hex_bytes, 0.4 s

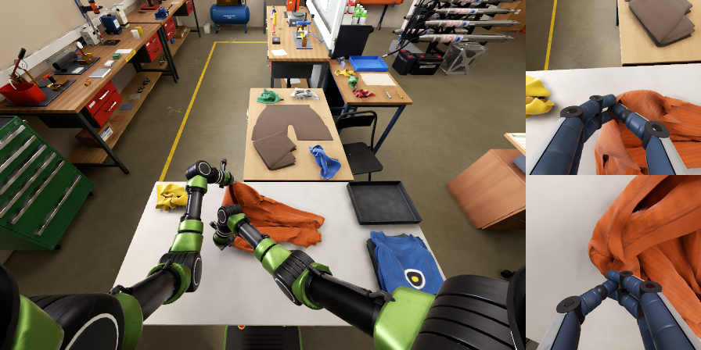R -157 930 332, 5 99 13, 62 -13 77, 0, tips 0 -1 142, 12 -1 146, -12 -6 144. L -170 787 579, 0 87 50, 99 7 -12, 0, tips 0 4 145, 12 -5 147, -12 -4 146. Base. Head 0 52. Camera 1041, 0 79 62, 100 0 0

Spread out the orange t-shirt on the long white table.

7F77FB7AE84A7F8788FFF8006258CE8009E78B38009DF8B2800800800800800800FFC800800800800800800800800800800800800800800
